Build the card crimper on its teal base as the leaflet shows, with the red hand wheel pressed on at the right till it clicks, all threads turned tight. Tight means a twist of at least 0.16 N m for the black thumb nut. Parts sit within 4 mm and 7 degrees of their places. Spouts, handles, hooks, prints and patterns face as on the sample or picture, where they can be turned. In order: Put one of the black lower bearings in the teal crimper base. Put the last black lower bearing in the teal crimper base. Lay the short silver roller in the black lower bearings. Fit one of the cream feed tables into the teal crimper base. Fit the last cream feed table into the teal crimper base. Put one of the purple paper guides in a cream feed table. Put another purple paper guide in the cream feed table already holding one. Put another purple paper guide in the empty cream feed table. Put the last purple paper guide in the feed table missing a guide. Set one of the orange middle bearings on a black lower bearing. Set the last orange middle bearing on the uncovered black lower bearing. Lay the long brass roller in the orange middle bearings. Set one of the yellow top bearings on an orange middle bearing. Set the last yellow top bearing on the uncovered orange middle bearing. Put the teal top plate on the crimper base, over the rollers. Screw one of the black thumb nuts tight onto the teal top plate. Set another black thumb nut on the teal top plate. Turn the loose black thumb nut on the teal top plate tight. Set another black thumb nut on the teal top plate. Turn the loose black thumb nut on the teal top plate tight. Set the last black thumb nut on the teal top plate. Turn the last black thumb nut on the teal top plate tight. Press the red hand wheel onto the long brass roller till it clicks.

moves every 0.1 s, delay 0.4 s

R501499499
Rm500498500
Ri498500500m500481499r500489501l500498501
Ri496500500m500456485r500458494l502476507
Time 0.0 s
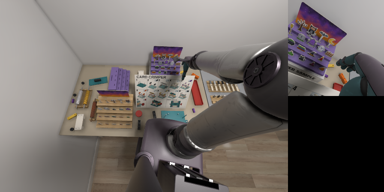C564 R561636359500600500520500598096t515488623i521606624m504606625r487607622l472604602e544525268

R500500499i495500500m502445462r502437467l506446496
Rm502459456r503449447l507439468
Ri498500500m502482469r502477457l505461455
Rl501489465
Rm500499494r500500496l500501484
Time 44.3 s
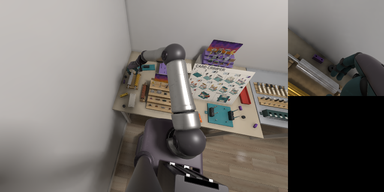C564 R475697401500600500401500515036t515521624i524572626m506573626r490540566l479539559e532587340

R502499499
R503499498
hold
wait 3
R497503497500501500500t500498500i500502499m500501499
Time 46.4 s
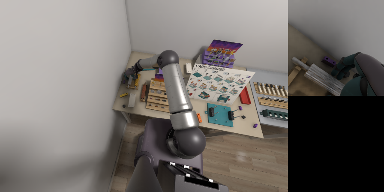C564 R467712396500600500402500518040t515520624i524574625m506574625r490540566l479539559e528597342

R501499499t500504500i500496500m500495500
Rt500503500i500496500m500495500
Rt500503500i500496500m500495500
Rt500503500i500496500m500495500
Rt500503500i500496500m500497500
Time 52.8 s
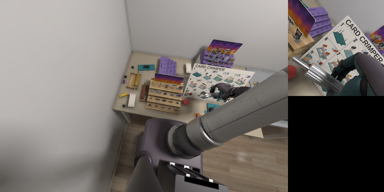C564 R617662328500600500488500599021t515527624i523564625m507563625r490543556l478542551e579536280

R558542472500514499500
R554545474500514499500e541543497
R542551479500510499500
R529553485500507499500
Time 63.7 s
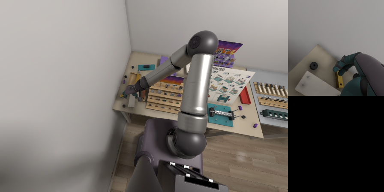C564 R474692340500600500401500510062t515508624i523586625m506585625r490541566l479539560e551568332

R501510499
R501520499
R500528500
R500532500
R500530500
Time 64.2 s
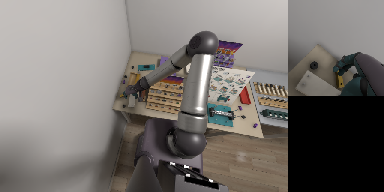C564 R474693340500600500401500510062t515508624i523586625m506585625r490541566l479539560e552569333

R500525499
R501518499
R501511499
R501505499
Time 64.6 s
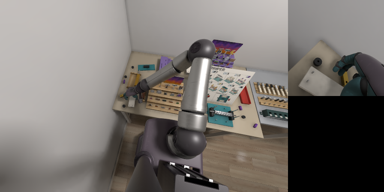C564 R474701340500600500401500510062t515508624i523586625m506585625r490541566l479539560e557580337

hold
hold
hold
Rt500506500i500495500m500495500
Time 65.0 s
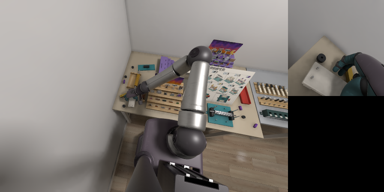C564 R474707340500600500401500510062t515508624i523586625m506585625r490541566l479539560e561590339

hold
Rt500506500m500495500
Rt500504500i500495500m500495500
Rt500504500i500495500m500495500
Rt500504500i500495500m500495500
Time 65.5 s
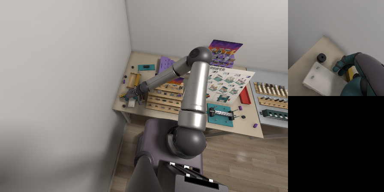C564 R474707340500600500401500510060t515509624i523585626m506584625r490541566l479539560e561591340

Rt500499500i500499500m500499500
Rt500506499i500498499m500498499l500500499
Rt501513498i500495499m500495498r500500497l500500497
Rt501517497i500493499m500493498l501500497
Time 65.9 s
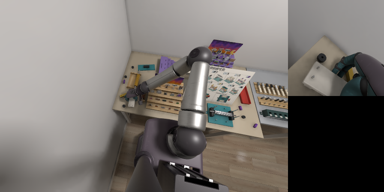C564 R474707340500600500401500510048t515515624i523578626m506578625r490541566l479539560e561591340

Rr500500497
Rt501516498i499491499m500491498r500500497l501501498
Rl501501498
Rr500500497l500500498
Rr500501497l500500498
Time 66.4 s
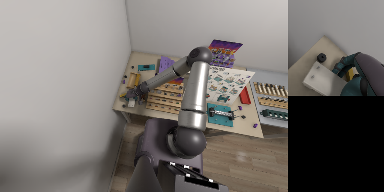C564 R474707340500600500401500510046t516517624i524577625m507577625r490541563l479539557e561591340

hold
Ri499492499r500501497l500501498
R501496499
R501490499
R503478499r500501499l500501499
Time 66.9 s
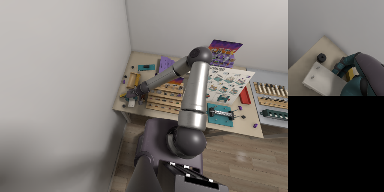C564 R474707340500600500401500510045t515516624i523576625m507576625r490541559l479540554e561591340

R507462498500501500500
R518452497500504500500
R533447496500508500500
R548450495500513500500
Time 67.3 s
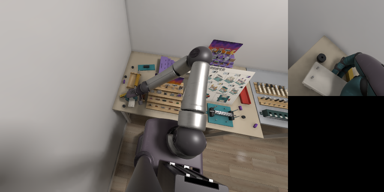C564 R474707340500600500401500510045t516516624i523576625m507576625r490542557l478541552e561590339

R559456494500515500500
R565461493500517500500
R567463492500517500500
R568464492500517500500
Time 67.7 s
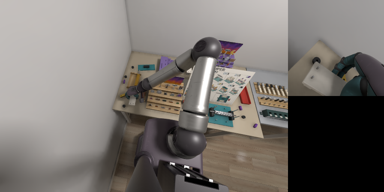C564 R478694340500600500401500513045t516516624i523576625m507576625r490543556l478542551e561574333

R568465492499517500500e511444432
R567465492499518500500e490439430
R567465493499518499500e474439430
R568466494500518499500e466446433
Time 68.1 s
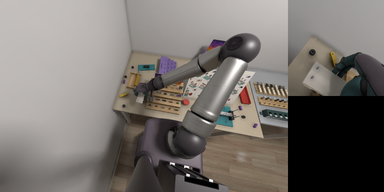C564 R496681339500600500405500530045t516516624i523576625m507576625r490543556l478542551e578562319

R569467494500518499500e464455437
R570470493500518500500e466465444
R571472492500519500500
R573476492500519500500
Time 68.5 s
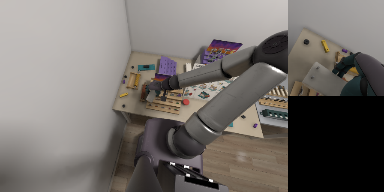C564 R517670337500600500412500547045t516516624i523576625m507576625r490543556l478542551e580544298

R574479492500519500500
R575484493499519500500
R576488493499519500500
R576492493499520499500
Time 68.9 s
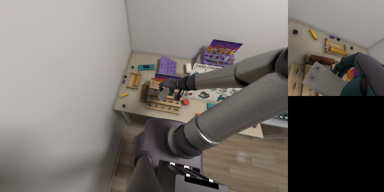C564 R538661335500600500423500563045t516516624i523576625m507576625r490543556l478542551e570532279

R576496492500520499500
R576500492500520499500
R576505492500520500500
R576509493500520500500
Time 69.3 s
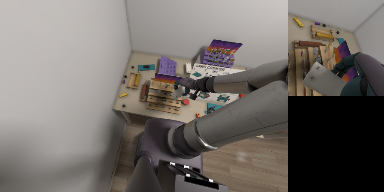C564 R561655333499600500437500578045t516516624i523576625m507576625r490543556l478542551e566529271

R576513493500519500500
R575516493500519499500
R574519493500519499500
R573522492499519499500
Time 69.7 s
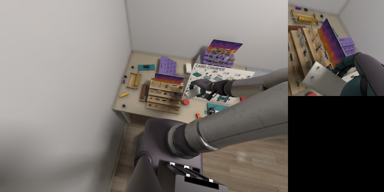C564 R584655331500600500455500589045t516516624i523576625m507576625r490543556l478542551e571530269

R572523493500519499500
R572524493500519499500
R572524493500519499500
R571525493500519499500
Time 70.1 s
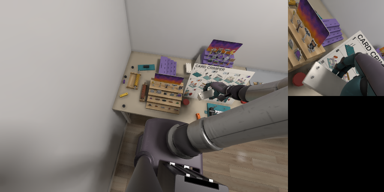C564 R607659329499600500474500597045t516516624i523576625m507576625r490543556l478542551e582535270

R569528493500518500500
R564535494500517500500e537537507
R556545494500515499500e539543507
R543553495500512499500
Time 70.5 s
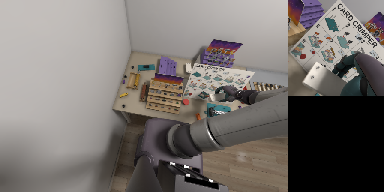C564 R630667327500600499494500600045t516516624i523576625m507576625r490543556l478542551e594543271

R528558497500508499500
R516554498
R506543499
R501528499t500517497i500493499m499493499
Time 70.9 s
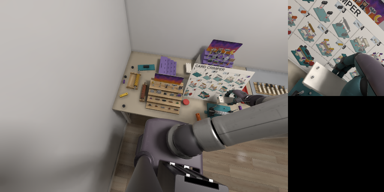C564 R650677326499600499513501599045t516516624i523576625m507576625r490543556l478542551e605554274

hold
hold
hold
hold
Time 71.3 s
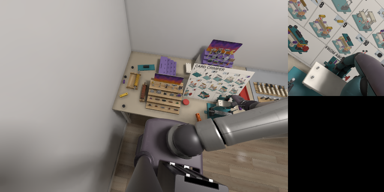C564 R658694325499600499519501598045t516516624i523576625m507576625r490543556l478542551e615568273

hold
R499499499
hold
R498499500
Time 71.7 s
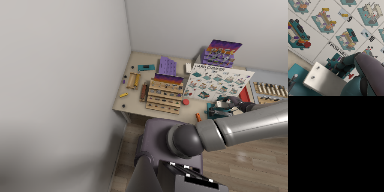C564 R658698325500600499519501598045t515516624i524576625m506577626r490543556l478542551e617571273

R497498500t502516497m500492498
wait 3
R499499499
hold
hold
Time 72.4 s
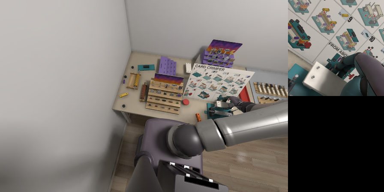C564 R657698325500600499519501598045t515517624i524577625m506577626r490543556l478542551e617571272

R499501499
R498503499
R498504499500500499500
R498505499
R499505499
R499506499
R499506499
R499506499
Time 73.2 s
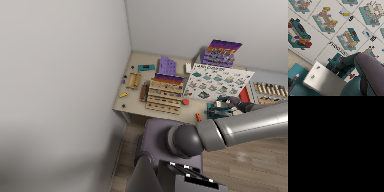C564 R657699325500600499520501598045t515517624i524577625m506577626r490543556l478542551e618572272

R499504499
R499502499
hold
hold
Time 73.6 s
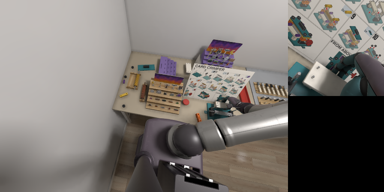C564 R657701325500600499519501598045t515517624i524577625m506577626r490543556l478542551e618573272

hold
R499501499
R499503499
R499505499
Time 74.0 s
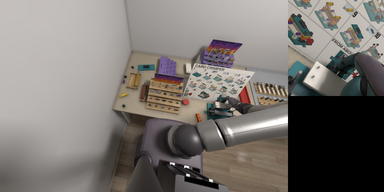C564 R657702325500600499520501598045t515517624i524577625m506577626r490543556l478542551e619575271

R498506499
hold
hold
hold
hold
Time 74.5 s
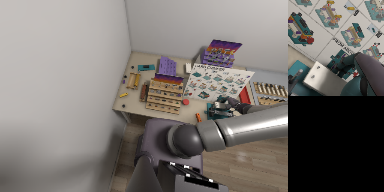C564 R658704325501600499519501598045t515517624i524577625m506577626r490543556l478542551e620576271

R499500500t501508499i499496500m500496499
Rt501500500i500499500m500499500
Rt500498500i500502500m500502500
Rt500496500i500504500m500504500
Rt500495500i500506500m500506500r500499502l500499501
Ri500504500r500499504l500500503
Rt500498500l500499504
Rr500499506
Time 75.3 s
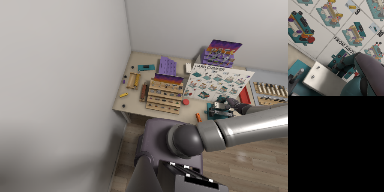C564 R657705325501600499519501598048t516515624i524578625m506578626r490543556l478542551e620577271

Rr500499505l501498504
Rr500499505
Rr500500502l501499503
Rr500500501
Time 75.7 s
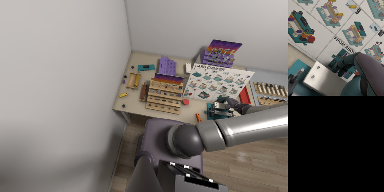C564 R657705325500600499519501598058t516510624i524583625m506583625r490541560l478541554e620577271

Rr500500501
Rl500500501
hold
R499496499
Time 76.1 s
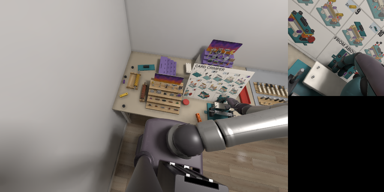C564 R657705325501600499519501598058t515510624i524583625m506583625r490540566l479539559e620577271

R498491499
R498481499
R498468499
R499455499
R499443499e472457508
R499435499e466453509
R499431499e463453509
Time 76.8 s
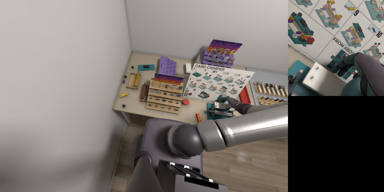C564 R657703325500600499520501598058t515510624i524583625m506583625r490540566l479539560e619575271

R499430499e461455507
R499430499500500500500e461459505
R498433499e462463503
R498437499e465468502
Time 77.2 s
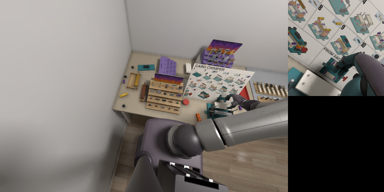C564 R657685325501600499519500598058t515510624i524583625m506583625r490540566l479539560e609559273

R498448499e471476501
R499461499
R499475499
R500486499
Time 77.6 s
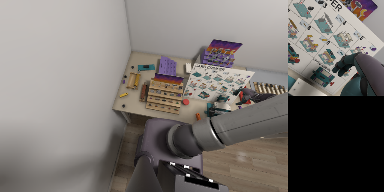C564 R658666325501600500519500598058t515510624i524583625m506583625r490540566l479539560e600550274

hold
hold
hold
hold
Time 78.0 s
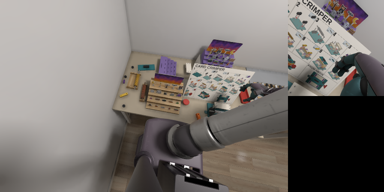C564 R657652325501600499520500598058t515510624i524583625m506583625r490540566l479539560e592543275

B502498500
B508491500
B516480500
B524469500
B531460500
